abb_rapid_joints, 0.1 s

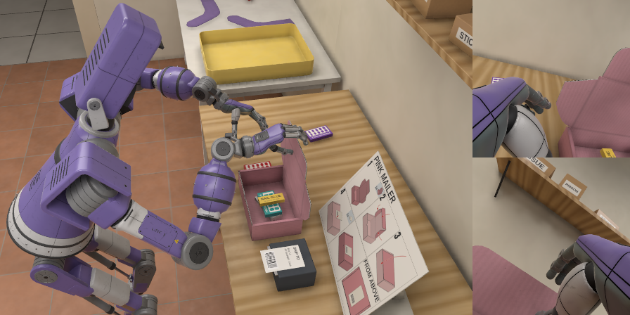R joints 68 12 -45 113 -30 -68 51, 625 -14 1092, 83 0 -56, 56 0 83, 46, tips 15 16 124, 21 78 126, 4 78 125, -12 78 122. L joints 51 69 -30 116 67 -35 68, 531 203 971, 17 -75 -64, -97 -22 0, 96, tips 15 12 123, 21 -104 125, 4 -106 125, -12 -105 122. Torso joints 417. Base. Camera 295 -1002 1985, 11 73 -68, 99 -16 -1
T_ROB_R: MoveAbsJ [67.6,12.5,-45.2,113.1,-30.1,-68.4,50.8], vmax, fine, tool0;
T_ROB_R: g_MoveTo 46.4;
T_ROB_R: Set_thumb [15.1,16.1,124.2];
T_ROB_R: Set_index [20.9,77.5,125.6];
T_ROB_R: Set_middle [4.1,77.5,124.9];
T_ROB_R: Set_ring [-12.4,77.8,121.7];
T_ROB_L: MoveAbsJ [50.9,68.7,-30.2,116.1,66.6,-35.1,67.8], vmax, fine, tool0;
T_ROB_L: g_MoveTo 96.0;
T_ROB_L: Set_thumb [15.1,12.0,123.0];
T_ROB_L: Set_index [20.9,-104.0,124.8];
T_ROB_L: Set_middle [3.9,-105.7,125.1];
T_ROB_L: Set_ring [-12.2,-104.6,122.2];
Set_torso [416.9];
Set_base [0.0,0.0,0.0];

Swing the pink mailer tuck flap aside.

T_ROB_R: MoveAbsJ [67.2,12.6,-45.2,112.7,-30.5,-67.8,51.3], vmax, fine, tool0;
T_ROB_R: g_MoveTo 46.5;
T_ROB_R: Set_thumb [15.2,15.8,124.0];
T_ROB_R: Set_index [20.9,77.2,126.1];
T_ROB_R: Set_ring [-12.4,77.4,121.7];
T_ROB_L: MoveAbsJ [51.4,68.5,-30.3,115.9,66.9,-35.4,67.5], vmax, fine, tool0;
T_ROB_L: g_MoveTo 90.1;
T_ROB_L: Set_thumb [15.1,2.0,124.0];
T_ROB_L: Set_index [20.9,-99.1,124.8];
T_ROB_L: Set_middle [3.9,-99.6,125.1];
T_ROB_L: Set_ring [-12.2,-99.8,121.7];
Set_base [0.1,0.2,0.0];
